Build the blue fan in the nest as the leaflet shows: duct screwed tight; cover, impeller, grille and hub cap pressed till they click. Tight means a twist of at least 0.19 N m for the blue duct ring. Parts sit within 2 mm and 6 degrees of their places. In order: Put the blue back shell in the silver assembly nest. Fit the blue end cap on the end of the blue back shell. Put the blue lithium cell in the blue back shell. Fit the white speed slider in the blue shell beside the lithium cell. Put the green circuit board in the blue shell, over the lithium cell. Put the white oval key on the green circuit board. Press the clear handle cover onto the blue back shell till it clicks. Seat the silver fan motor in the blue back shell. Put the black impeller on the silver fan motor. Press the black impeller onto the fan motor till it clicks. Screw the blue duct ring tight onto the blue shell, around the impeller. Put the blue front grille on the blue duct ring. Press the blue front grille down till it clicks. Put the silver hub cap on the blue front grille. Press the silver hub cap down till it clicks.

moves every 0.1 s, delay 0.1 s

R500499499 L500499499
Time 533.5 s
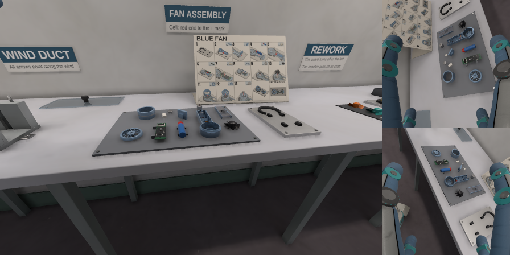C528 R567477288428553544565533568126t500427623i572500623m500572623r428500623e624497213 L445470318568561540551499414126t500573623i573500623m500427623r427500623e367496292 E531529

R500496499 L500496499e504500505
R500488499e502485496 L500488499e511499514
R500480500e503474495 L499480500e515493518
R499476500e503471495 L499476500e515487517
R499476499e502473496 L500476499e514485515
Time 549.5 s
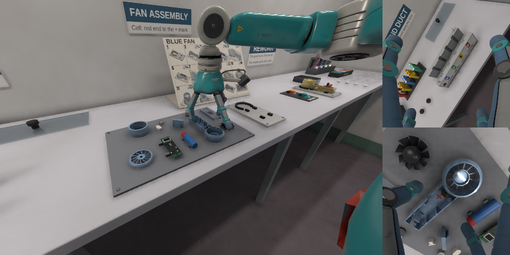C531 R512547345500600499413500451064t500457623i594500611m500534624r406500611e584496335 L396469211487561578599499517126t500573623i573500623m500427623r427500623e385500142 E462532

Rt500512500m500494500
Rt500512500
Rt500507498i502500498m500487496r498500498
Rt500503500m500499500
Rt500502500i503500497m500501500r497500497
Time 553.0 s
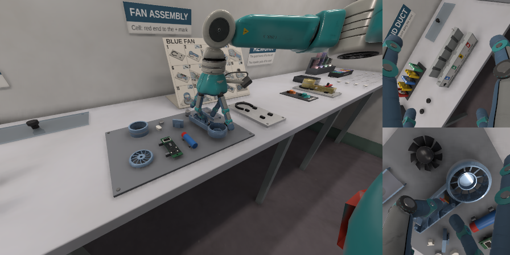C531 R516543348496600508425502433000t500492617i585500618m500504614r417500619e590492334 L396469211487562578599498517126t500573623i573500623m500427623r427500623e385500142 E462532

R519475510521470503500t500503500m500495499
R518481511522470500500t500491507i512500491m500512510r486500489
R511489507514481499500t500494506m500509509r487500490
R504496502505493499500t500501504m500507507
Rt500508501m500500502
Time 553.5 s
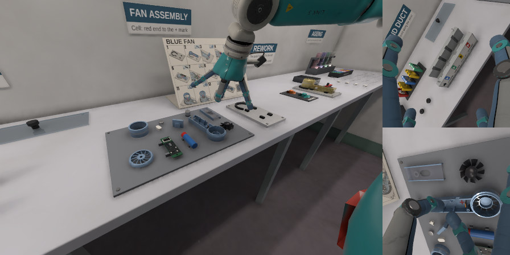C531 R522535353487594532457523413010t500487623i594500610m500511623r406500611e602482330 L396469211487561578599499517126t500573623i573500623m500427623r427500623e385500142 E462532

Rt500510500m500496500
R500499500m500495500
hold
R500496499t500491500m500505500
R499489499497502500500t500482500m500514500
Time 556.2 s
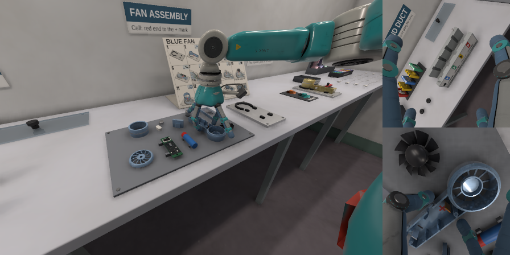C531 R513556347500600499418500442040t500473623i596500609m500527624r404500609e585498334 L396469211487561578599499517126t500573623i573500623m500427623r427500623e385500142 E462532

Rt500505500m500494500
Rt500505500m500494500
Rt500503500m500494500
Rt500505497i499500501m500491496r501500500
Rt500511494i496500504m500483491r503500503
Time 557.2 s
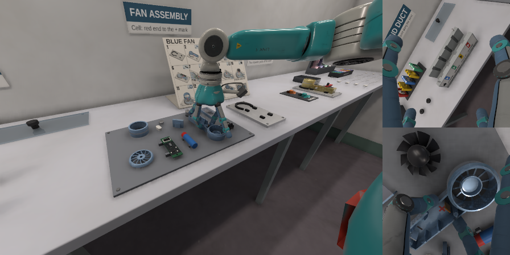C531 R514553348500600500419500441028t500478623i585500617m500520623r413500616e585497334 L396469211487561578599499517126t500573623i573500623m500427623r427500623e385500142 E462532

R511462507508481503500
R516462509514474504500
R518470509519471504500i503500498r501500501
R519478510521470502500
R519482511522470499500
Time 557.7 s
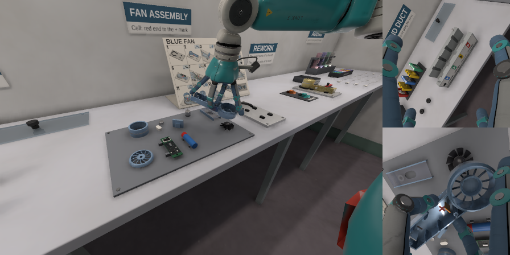C531 R521537353489596525452517414028t500478623i582500620m500520623r414500617e599483332 L396469211487561578599499517126t500573623i573500623m500427623r427500623e385500142 E462532

R519486512520470494500
R520488512517469490500
R520489513513468486500
R521491514510468483500
R521493515508468481500
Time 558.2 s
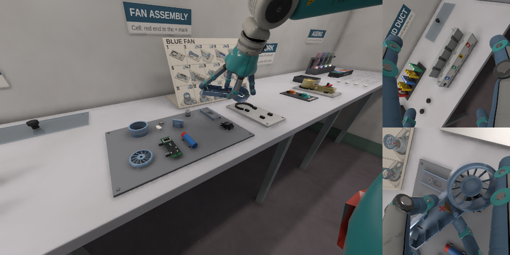C531 R532531360487589544512546412028t500478623i582500619m500520623r415500618e609470325 L396469211487561578599499517126t500573623i573500623m500427623r427500623e385500142 E462532

R521495515506468480500
R521496514505468480500
R521497514505468481500
R521499514505468480500
R521501515504468480500
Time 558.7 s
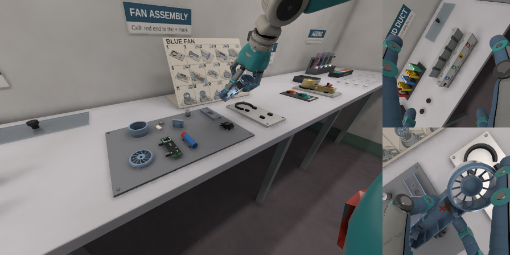C531 R543530368492588547573537443028t500478623i583500619m500520623r415500618e613462321 L396469211487561578599499517126t500573623i573500623m500427623r427500623e385500142 E462532

R521503515502468480500
R521504515500468480500
R521506514495468481500
R520507514489469483500
R518509514484470486500
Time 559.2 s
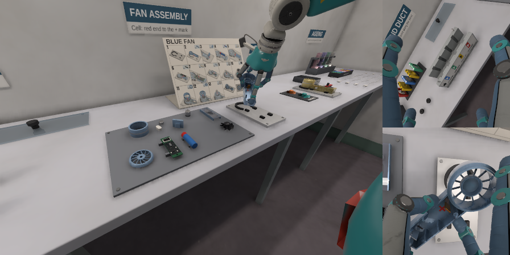C531 R554533376498593537600505495028t500478623i583500619m500520623r415500618e614460320 L396469211487561578599499517126t500573623i573500623m500427623r427500623e385500142 E462532

R517512514480470489500
R517517514479470492500
R516524513480471495500e483522516
R513527510485476497500e485522514
R508525506493485499500
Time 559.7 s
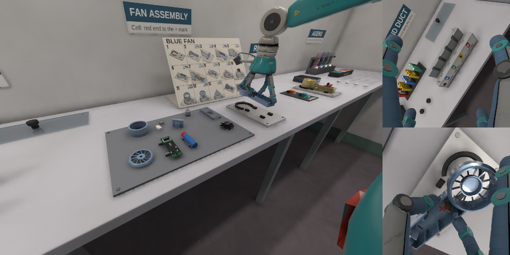C531 R563544382499600502590500544028t500478623i583500619m500520623r416500618e607470327 L396469211487561578599498517126t500573623i573500623m500427623r427500623e385500142 E462532

R505518501498493499500
R502508500
hold
hold
hold
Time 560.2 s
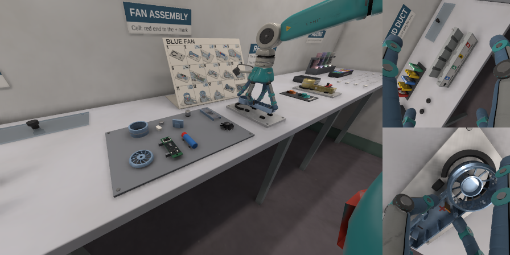C531 R564550382500600500587500550028t500478623i583500619m500520623r416500618e606473328 L396469211487561578599499517126t500573623i573500623m500427623r427500623e385501142 E462532

R500504500
R500509501500500501500
R500511500
R501509500
R500506500
R500503500
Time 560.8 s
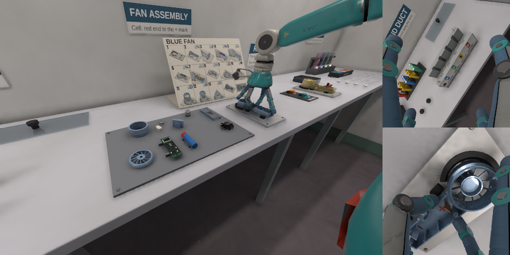C531 R564554383499600500587501550028t500478623i583500619m500520623r416500618e605476328 L396469211487561578599499517126t500573623i573500623m500427623r427500623e385501142 E462532

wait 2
R500499499
hold
Rt500513495i501500499m500483492
Rt500504499i501500500m500494498
Rt500499500m500501500
Rt500498500i501500499m500502500
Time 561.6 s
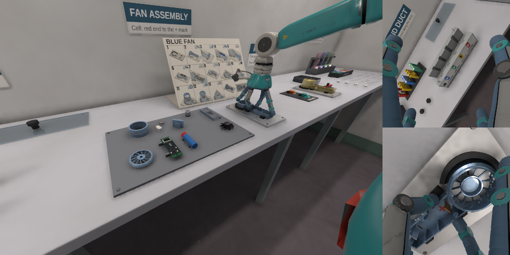C531 R563555383499600500587501550030t500477623i583500619m500521623r416500618e605476328 L396469211487561578599499517126t500573623i573500623m500427623r427500623e385501142 E462532

Rt500497500m500503500
Rt500496500i499500501m500504500
Rt500493500i506500496m500509500r494500496
Ri510500493m500510500r492500494
Rt500497500i510500493m500509500r494500495
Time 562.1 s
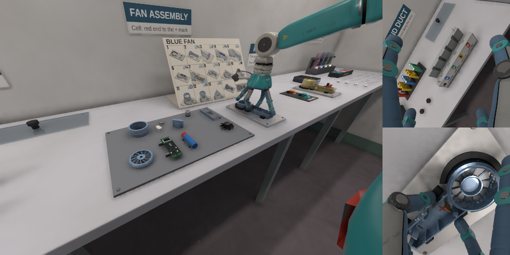C531 R564555382499600500587500550044t500470623i587500616m500528623r413500616e605476328 L396469211487561578599499517126t500573623i573500623m500427623r427500623e385501142 E462532

Rm500507500
Rt500501500i503500497m500501500r497500497
Ri503500497m500498500
R501498500i503500497
R501495500i503500497m500497500
R500492500
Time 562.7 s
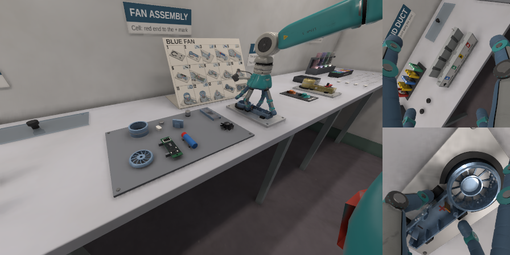C531 R564555382499600500587501550047t500470623i590500613m500531623r412500616e605476328 L396469211487561578599499517126t500573623i573500623m500427623r427500623e385501142 E462532

R499490500
R500490500
R501493500
hold
R500498499
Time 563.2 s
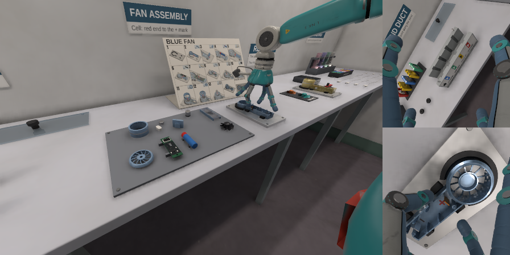C531 R564551383499600500587501550046t500470623i590500614m500530623r412500615e606474328 L396469211487561578599499517126t500573623i573500623m500427623r427500623e385501142 E462532

hold
R500497500t500501500i506500495r492500493
R499489499500499501500t500505499m500494499r492500494
R496479498501496500500t500501500i506500495m500499500r492500493
R487470494507488500500i503500497
R479466490514480499500i502500498
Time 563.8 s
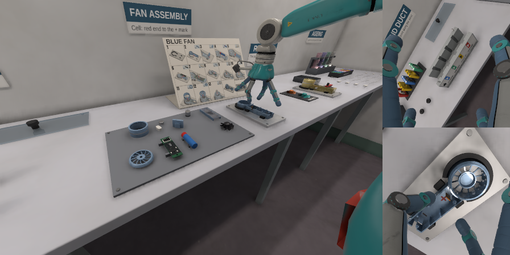C531 R562546382499600502584500554041t500473623i595500610m500527623r406500611e607472328 L396469211487561578599499517126t500573623i573500623m500427623r427500623e385501142 E462532

R475470487521476498500
R473477486524475497500
R471483484524473496500
R468485484521471495500
R464488483514469493500
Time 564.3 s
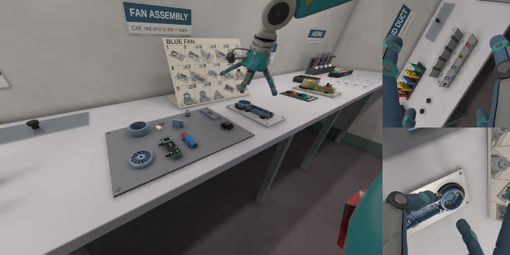C531 R546532375494590543546465581043t500472623i596500608m500528623r404500608e612462323 L396469211487562578599499517126t500573623i573500623m500427623r427500623e385501142 E462532

R462490483509467490500
R461493484505466489500
R461495483503466488500
R461498482504466488500
R460500483504466489500
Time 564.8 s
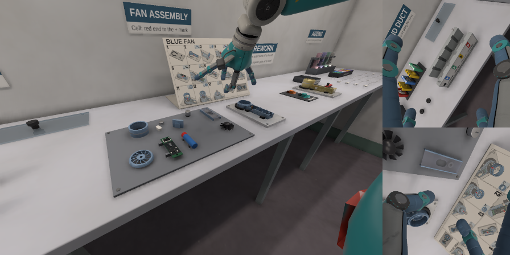C531 R527529367485588546489453587043t500472623i596500608m500528623r404500608e606467328 L396469211487561578599499517126t500573623i573500623m500427623r427500623e385501142 E462532

R460503483504466489500
R461505483503466488500e472512515
R463507484499468486500e465509516
R465509486493470484500
R468513488487471482500
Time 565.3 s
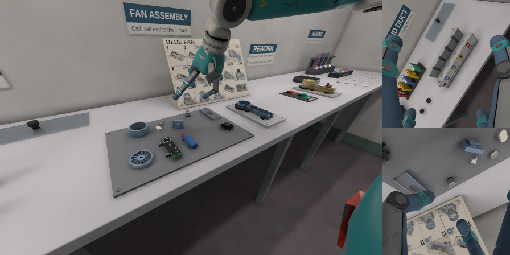C531 R504533358481593533427464558043t500472623i596500608m500528623r404500608e586475338 L396469211487562578598499517126t500573623i573500623m500427623r427500623e385501142 E462532

R470515489484473482500
R472522489484475483500
R475528490486477485500
R483528493492484491500
R492522496497492497500
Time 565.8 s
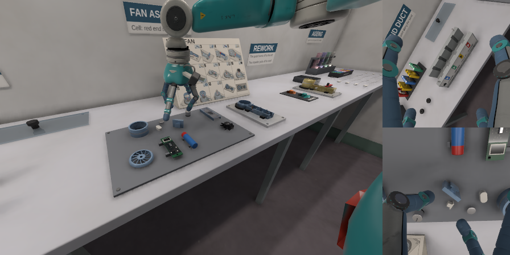C531 R490545352500600504403499525043t500472623i596500608m500528623r404500608e562483342 L396469211487562578598499517126t500573623i573500623m500427623r427500623e385500142 E462532

R499512498
hold
R500499500
hold
R501500500
R501506500
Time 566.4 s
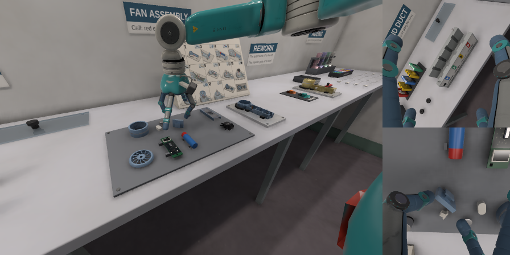C531 R490549352500600503403500523043t500472623i596500608m500528623r404500608e561485342 L396469211487562578599499517126t500573623i573500623m500427623r427500623e385500142 E462532

R501511500501499501500
R500511499
R500508499
hold
hold
